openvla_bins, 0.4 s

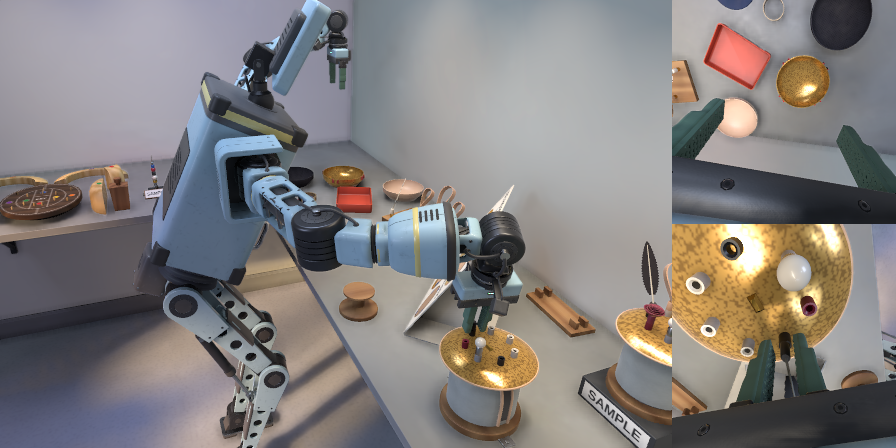R 264 191 972, -4 80 60, -99 6 -16, 19. L 5 -511 1852, -1 90 44, -29 -42 86, 110. Base. Camera 774, 1 -90 -44

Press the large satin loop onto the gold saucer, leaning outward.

129 119 119 128 128 128 45 128 128 128 128 128 128 255 128 128 128
